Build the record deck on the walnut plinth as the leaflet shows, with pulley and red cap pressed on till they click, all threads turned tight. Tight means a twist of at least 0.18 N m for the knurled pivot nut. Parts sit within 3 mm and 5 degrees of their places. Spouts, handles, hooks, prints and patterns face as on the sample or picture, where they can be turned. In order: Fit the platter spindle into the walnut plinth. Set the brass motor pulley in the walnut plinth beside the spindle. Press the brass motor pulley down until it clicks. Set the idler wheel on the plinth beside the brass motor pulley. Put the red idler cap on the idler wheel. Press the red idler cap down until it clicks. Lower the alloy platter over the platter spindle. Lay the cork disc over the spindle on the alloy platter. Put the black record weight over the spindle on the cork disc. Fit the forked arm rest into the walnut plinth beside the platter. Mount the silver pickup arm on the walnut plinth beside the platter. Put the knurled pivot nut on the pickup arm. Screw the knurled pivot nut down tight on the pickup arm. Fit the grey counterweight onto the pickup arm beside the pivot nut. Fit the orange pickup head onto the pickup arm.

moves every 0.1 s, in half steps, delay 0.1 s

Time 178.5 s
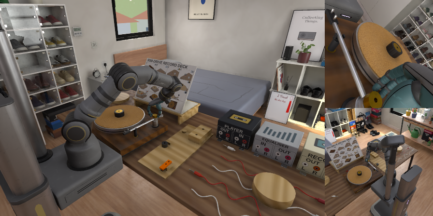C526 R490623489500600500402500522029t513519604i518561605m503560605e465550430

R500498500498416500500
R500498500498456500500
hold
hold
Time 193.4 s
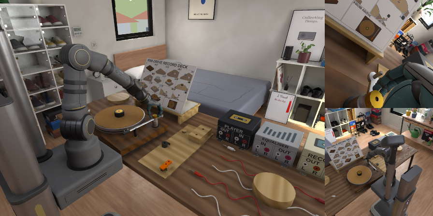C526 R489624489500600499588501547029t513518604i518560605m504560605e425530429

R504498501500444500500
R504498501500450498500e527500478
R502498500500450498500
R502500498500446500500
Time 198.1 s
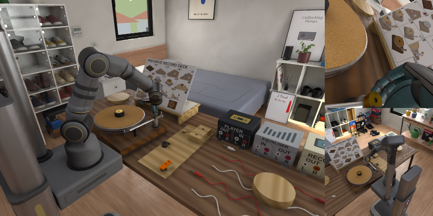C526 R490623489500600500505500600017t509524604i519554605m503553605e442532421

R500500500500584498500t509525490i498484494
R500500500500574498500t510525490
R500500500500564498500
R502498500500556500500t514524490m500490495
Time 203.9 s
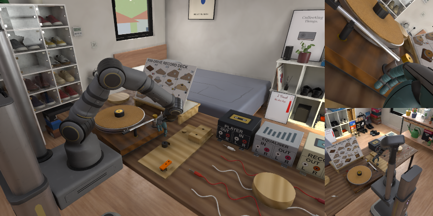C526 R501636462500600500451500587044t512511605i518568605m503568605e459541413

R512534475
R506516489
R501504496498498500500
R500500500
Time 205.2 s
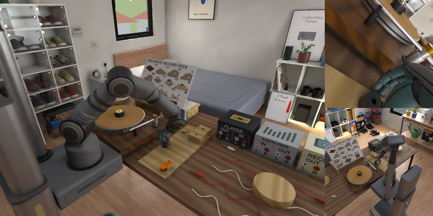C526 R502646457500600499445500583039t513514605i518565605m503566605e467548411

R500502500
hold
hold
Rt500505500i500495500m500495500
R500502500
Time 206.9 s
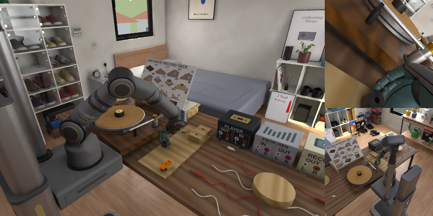C526 R502647457500600499445500583025t513520604i518558605m503559605e467549411

R497418534
R496396558t501511498i499492498
R492380584t501513497i500491498m501495498
R489372602t501515496m501494498
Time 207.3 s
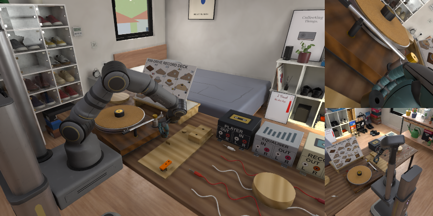C526 R502633463500600499445500583025t513520604i518557605m503558605e462544413

R487380617t501516496i499490497
R487400630
R487436630502500500500
R489478616
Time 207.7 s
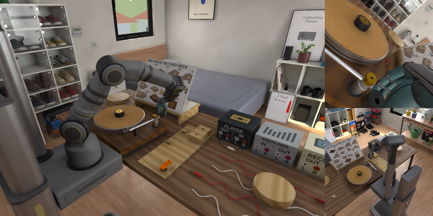C526 R500614483500600499444501583024t513520604i517557605m504558605e457540419

R492508586
R495524552
R497522524
hold
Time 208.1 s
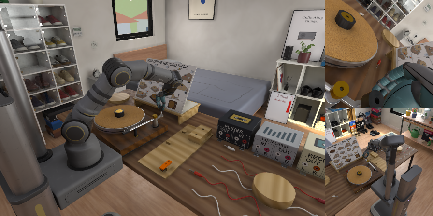C526 R499615497500600500445500583025t513520604i517557605m504558605e461544426

hold
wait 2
R500500500
R498500500500500498500
R498504500
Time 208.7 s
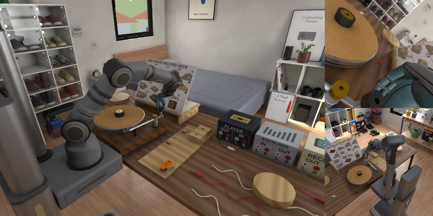C526 R498616497500600500445500583024t513520604i517557605m504558605e461545427

R498506500502500498500
R498510500
R500512500
R500512500
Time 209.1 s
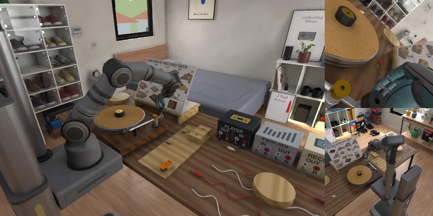C526 R498617497501600501445500583024t513520604i517557605m504558605e461544426

R500512500
R500512500
R500512500
R500514500
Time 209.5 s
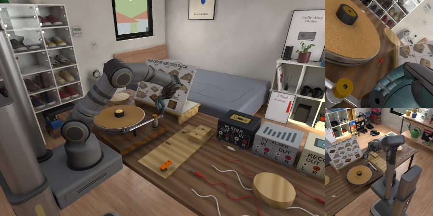C526 R498619497501600501445500583024t513520604i517557605m504558605e462545426

R500516500
R500516500
R500516500
R500514500
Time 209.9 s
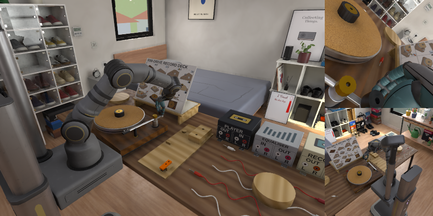C526 R498621497501600501445500583024t513520604i517557605m504558605e462545426

R500514502
R500512502
hold
R500506500
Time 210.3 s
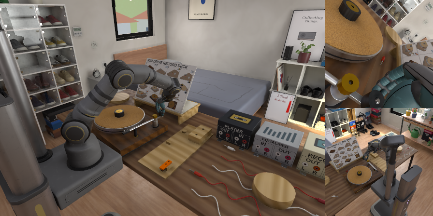C526 R498623497501600501445500583024t513520604i517556605m504558605e463546427

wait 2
R502502500t500508498i500496499m500497499
R502500500498498500500t500499500i500500501m500499500
Ri500501500m500501500
R500500500500500500500t500499500i500501500m500502500
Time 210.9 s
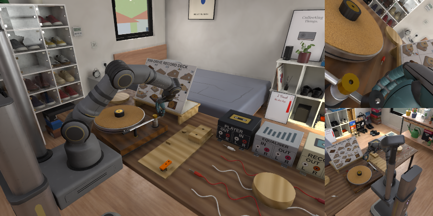C526 R498623497501600501444500583027t513518604i517558606m504558605e463546427

R500494500t500499500i500502499m500503500
R500482500t500498500i500503500m500503500
R500464500t500494500i500507500m500505500
R500450500t500495500
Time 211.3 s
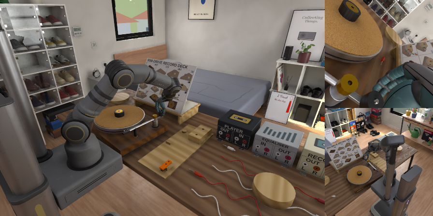C526 R498622497501600501444500583031t513517605i517560605m504561605e463546427

R500448500t500497500m500503500
R502454500m500502500
R500470500
hold
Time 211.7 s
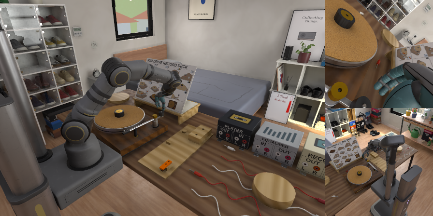C526 R498614497501600501445500583040t513513605i517565605m503565605e460544426

hold
hold
hold
B498498500
B491492500
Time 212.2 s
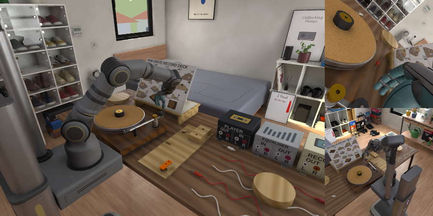C526 R498613497501600501444500583040t513513605i517565605m503566605e460543426

B480483500
B469473501
B461466501
B455460501
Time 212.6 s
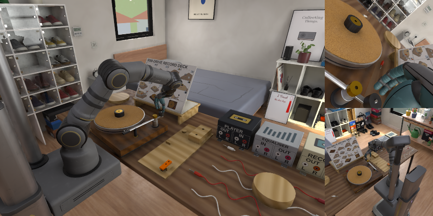C526 R498613486501600501444500583040t513513605i517565605m503566605e460543417

B451457501
B449456501
B451458501
B455461501
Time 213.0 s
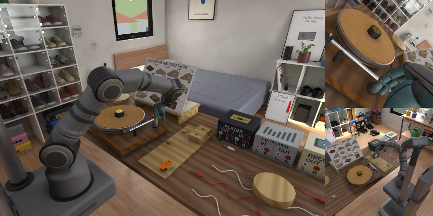C526 R497613459501600501444500583040t513513605i517565605m503566605e460543392

B461467501
B469474500
B480482500
R501502504 B491491500
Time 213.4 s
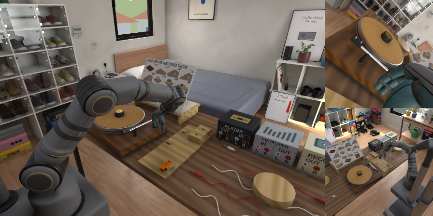C526 R497613439501600501444500583040t513513605i517565605m503566605e459543370

hold
hold
hold
hold
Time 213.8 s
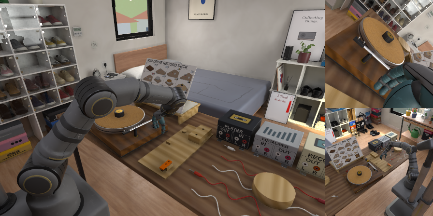C526 R497613439501600501444500583040t513513605i517565605m503566605e460543367

R504514488500496500500t500503500i500498500m500498500
R510532475500490500500i500499500m500499500
R519564452500482500500t500508499i500495500m500498500
R526590431500474500500t500501500i501500500
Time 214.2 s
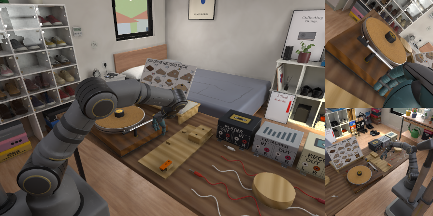C526 R498616436501600501441500581037t513515605i517564605m503565605e460544367

R530610417498468502500t500506499i500496499m500497499
R531612413498466502500t500499500i500499500m500498500
R525594427498472502500t500503500i500497500m500499500
R518568446500480500500t500498501i500500501m500499501
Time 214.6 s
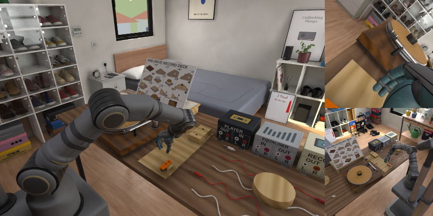C526 R503633423500600500428500570030t513519604i518561605m504562605e468551364

R510538471500488500500
R504516486t500498500i500501500
hold
hold
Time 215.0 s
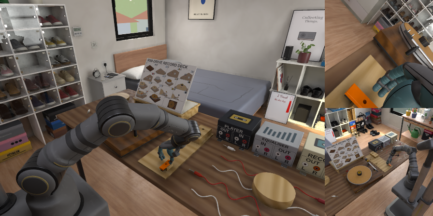C526 R505640418500600500423500564031t513517605i518561605m504562606e472555363

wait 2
R502510500500502500500t500502500i500499500m500498499
R502520500t501507499i500496499m500497499
R502526502t500502500i500499500m500499500
R500524502500502500500t500507499i500495500m500497500
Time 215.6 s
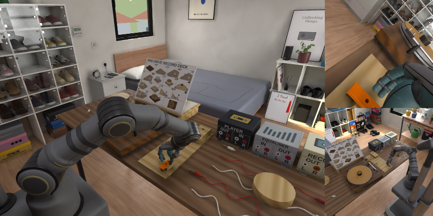C526 R505642418500600500424500565026t513521604i518559605m504560605e472556363

Rt499498500i500501500m500500501
R500508500
Rt500496501i500502500m500501500
hold
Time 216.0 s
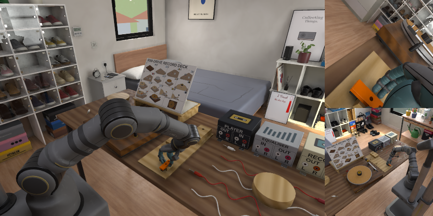C526 R505645418500600500424500565026t512520604i518559605m504559606e473557363

hold
Rt500505500i500496500m500495500
Rt500506500
R500498498t500506500i500496500m500495500
Rt500505500i500496501m500499500
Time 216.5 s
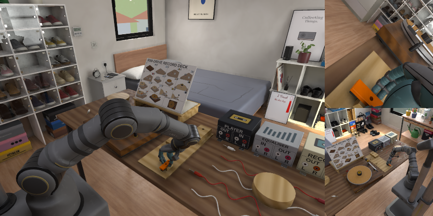C526 R505645418500600500424500565020t513523605i518557605m504556606e473557363

R500500498t500505500
Rt500499500i500497500
Rt500506498i500496498m500496498
Rt501512496i500492497m500494498
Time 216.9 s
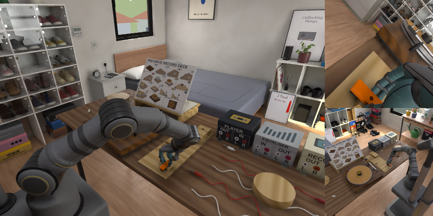C526 R505645418500600500424500565018t513524605i518554606m504556606e473557363

Rt502518494i500491497m500493498
Rm500495498
R500494500i499490497m500494498
R498488502
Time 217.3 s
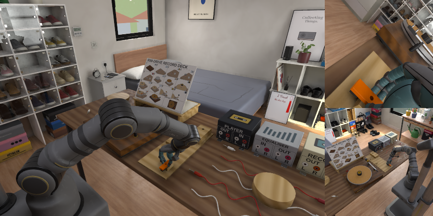C526 R505645418500600500424500565015t513526604i518554605m503554605e473557363

R489470508
R473452518500502500500
R450434537
R425422556498504500500
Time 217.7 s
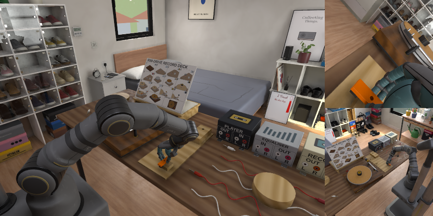C526 R502640420500600500425500566015t513526604i517554605m503554605e471555363

R403420573498504500500
R389422581498506502500
R380430588498506502500
R378436590498506502500
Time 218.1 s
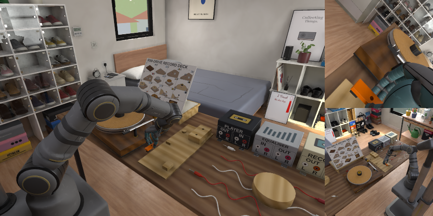C526 R487627431500600499427501568015t513526604i517554605m503554605e462545365

R376446591498506502500
R376456591500506502500
R383472584500506502500
R401492573500506502500
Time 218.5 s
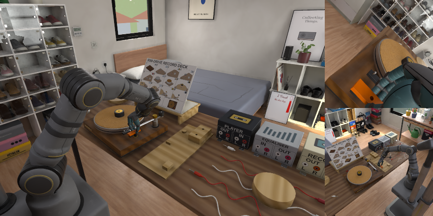C526 R466618446500600498429501570015t513526604i517554605m503554605e452538369

R428510552
R457518532
R482518516
hold
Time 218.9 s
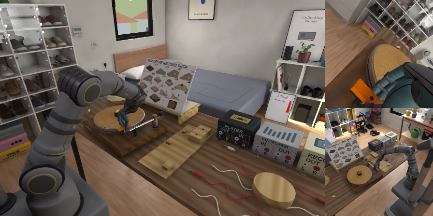C526 R454619455499600497431501572015t513526604i517554605m503554605e449538374

R500504500
hold
hold
hold
hold
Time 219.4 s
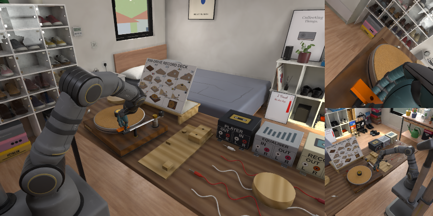C526 R454620455499600498431501572015t513526604i517554605m503554605e449538374

R505500497502498500500
R505500495506496501500
R505504493
R503508494
R502512498
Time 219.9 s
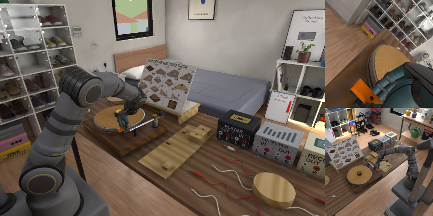C526 R454620455499600500429499571015t513526604i517554605m503554605e450538373

R502514500
R502514500
R502514500
hold
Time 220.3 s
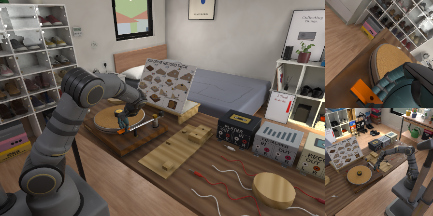C526 R454623454499600500429499571015t513526604i517554605m503554605e451539374

R500506500
Rt500516495
hold
hold
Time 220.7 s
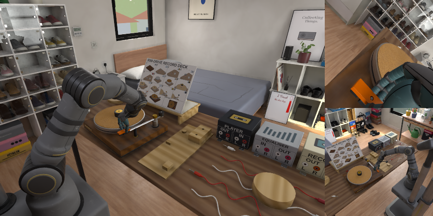C526 R454623454499600500429499571015t513526604i517554605m503554605e451539374

R502500498500498500500
R505502497
R505506497
R502510498
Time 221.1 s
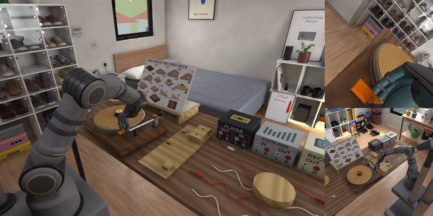C526 R454624454499600500429499570015t512526604i517554605m503554605e451540374

R502510498
hold
hold
hold
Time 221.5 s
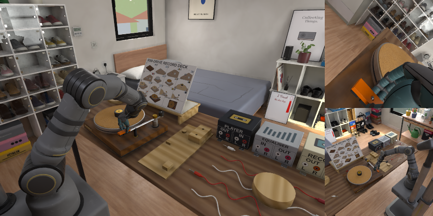C526 R455624454499600500429499570015t512526604i517554605m503554605e452540374

R502504498500498500500
R504502499
R504506499
R502510498
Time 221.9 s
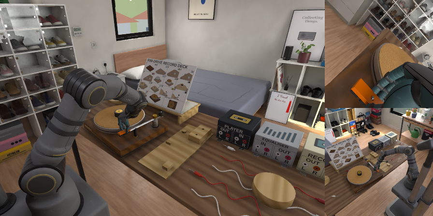C526 R455624454499600501428499570015t512526604i517554605m503554605e452540374

hold
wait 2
R502504498t502512497i500492498m500496499
R502500498498498500500t500504499i500497499m500499500
Rt500499500i500501500m500501500
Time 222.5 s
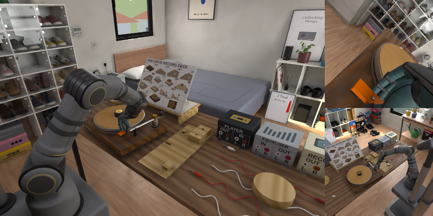C526 R455625454499600501428499570015t512526604i518554605m503554605e452540374

R502500500500500500500t500499500i500501500m500501500
Rt500498500i500502500m500502500
Rt500498500i500502500m500502500
R502490498t500494500i500506500m500506500
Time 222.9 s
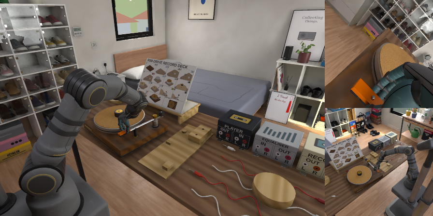C526 R455625454499600500428499569019t512525604i518556605m503556605e452540374

R503476494t500489500i500511500m500510500
R505452479t501484500i500515500m500514500
R509430463t501483500i500514500m500514500
R514416443
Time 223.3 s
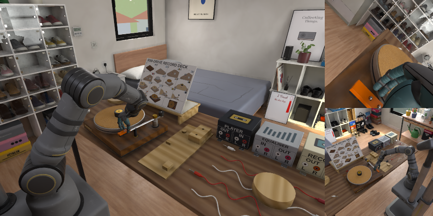C526 R455621453499600501428499569038t512515605i518566606m503566606e450539373

R516410434
R515424437
R511440451
R508466471
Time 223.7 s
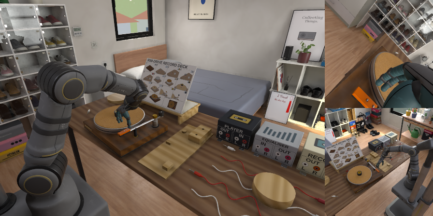C526 R457607443499600501428499570059t513503605i518575606m503575606e440532365

hold
hold
hold
hold
